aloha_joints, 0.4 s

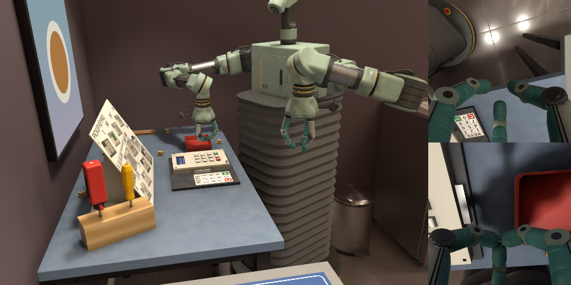R joints 79 36 -89 131 -137 112 27, 361 -128 917, 0 0 -100, -86 -51 0, 5, tips 0 -10 132, 10 6 132, -9 5 132. L joints 82 78 -64 127 -130 134 81, 342 384 1048, 0 0 -100, 17 99 0, 25, tips 0 20 147, 18 -10 147, -18 -10 147. Torso joints 384. Base. Camera 1113 1091 1446, -51 -78 -35, -83 56 -4
[1.426, 1.359, -1.109, 2.215, -2.261, 2.331, 1.410, 0.18, 0.000, 0.020, 0.147, 0.018, -0.010, 0.147, -0.018, -0.010, 0.147, 1.387, 0.628, -1.549, 2.280, -2.387, 1.961, 0.476, 0.04, 0.000, -0.010, 0.132, 0.010, 0.006, 0.132, -0.009, 0.005, 0.132, 0.384, 0.000, 0.000, 0.000]

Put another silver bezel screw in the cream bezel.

[1.427, 1.358, -1.108, 2.217, -2.260, 2.332, 1.413, 0.18, 0.000, 0.021, 0.147, 0.018, -0.010, 0.147, -0.017, -0.010, 0.147, 1.361, 0.375, -1.556, 2.245, -2.437, 2.017, 0.659, 0.00, 0.000, -0.009, 0.131, 0.008, 0.004, 0.130, -0.007, 0.004, 0.131, 0.384, 0.000, 0.000, 0.000]
